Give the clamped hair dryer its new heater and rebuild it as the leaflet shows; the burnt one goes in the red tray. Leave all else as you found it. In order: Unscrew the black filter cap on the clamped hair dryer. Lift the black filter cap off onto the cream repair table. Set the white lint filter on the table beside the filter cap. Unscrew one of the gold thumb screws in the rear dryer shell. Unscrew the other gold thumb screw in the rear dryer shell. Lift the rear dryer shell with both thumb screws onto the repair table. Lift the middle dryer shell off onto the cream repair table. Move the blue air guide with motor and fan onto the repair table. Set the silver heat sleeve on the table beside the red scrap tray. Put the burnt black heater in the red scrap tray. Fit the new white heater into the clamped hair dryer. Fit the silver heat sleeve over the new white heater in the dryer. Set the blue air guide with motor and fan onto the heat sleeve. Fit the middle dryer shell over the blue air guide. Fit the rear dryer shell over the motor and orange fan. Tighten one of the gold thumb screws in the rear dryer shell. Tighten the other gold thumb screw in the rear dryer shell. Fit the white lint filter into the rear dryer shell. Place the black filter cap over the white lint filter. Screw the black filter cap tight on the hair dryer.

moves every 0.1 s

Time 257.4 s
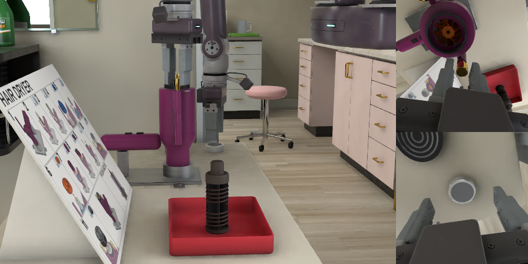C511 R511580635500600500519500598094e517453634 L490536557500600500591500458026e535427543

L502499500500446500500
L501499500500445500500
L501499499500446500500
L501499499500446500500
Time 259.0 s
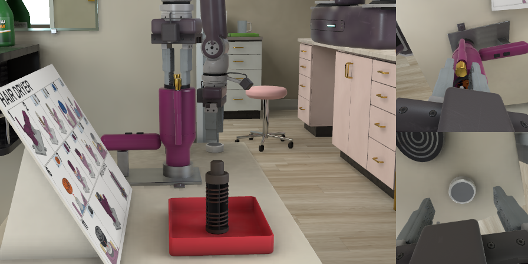C511 R511580635500600500519500598094e517453634 L490536557501600500402501522026e535427544

L501499499500446501500
L501499499501459500500
L501499500501480500500
hold
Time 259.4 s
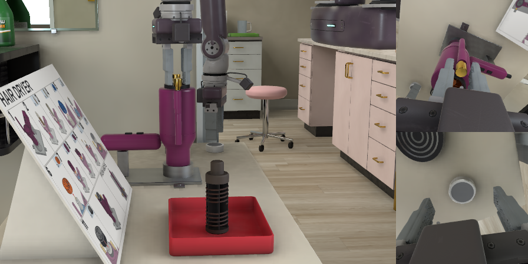C511 R511580635500600500519500598094e517453634 L490536557500600500404500474026e535427543

hold
hold
L501499499500500500474
hold
hold
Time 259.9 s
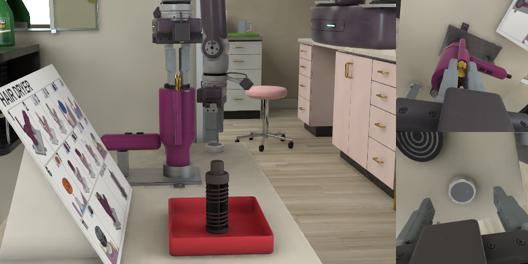C511 R511580635500600500519500598094e517453634 L490536557501600500404501473016e535427544

hold
L501499499500513500500
L501499499500535500500
L501499499500550501500
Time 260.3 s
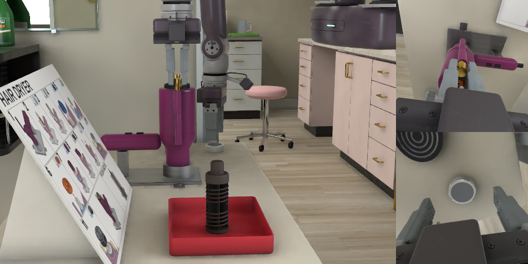C511 R511580635500600500519500598094e517453634 L490536557501600500400501508016e535427544

L501499499500554501500
L501499499500554500500
L501499499500554500500
L501499499500555501500
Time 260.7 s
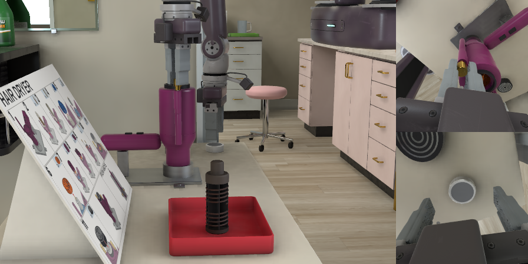C511 R511580635500600500519500598094e517453634 L490536557500600500439500580016e535427544

L500499499500554501500
L500499499500554500500
L500499499500555501500
L500499499500555501500
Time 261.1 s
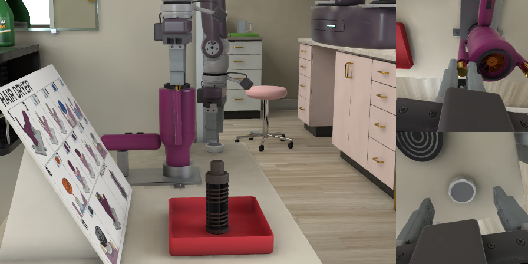C511 R512580635500600500519500598094e517453633 L490536557500600500519500598016e535427543

L500499499499554501500
L500499499499554501500
L500499499500555501500
L500499500500554501500
